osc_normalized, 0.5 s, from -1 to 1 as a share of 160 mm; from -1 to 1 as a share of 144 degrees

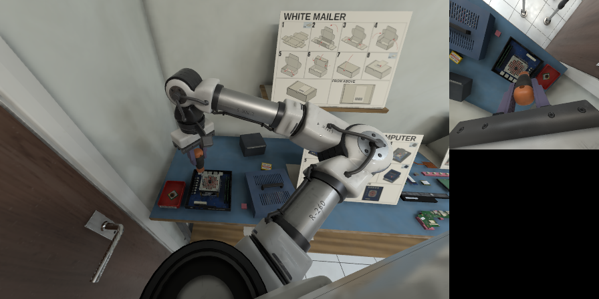R 579 -33 263, 0 0 -100, -48 88 0, 31. Base. Head -16 45. Camera 248 -23 621, 68 -20 -71, -28 -96 0

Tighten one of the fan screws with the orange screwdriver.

[-0.004, -0.003, -0.065, 0.000, 0.000, 0.006, 0.61, 0.000, 0.000, 0.000, 0.000, 0.000]
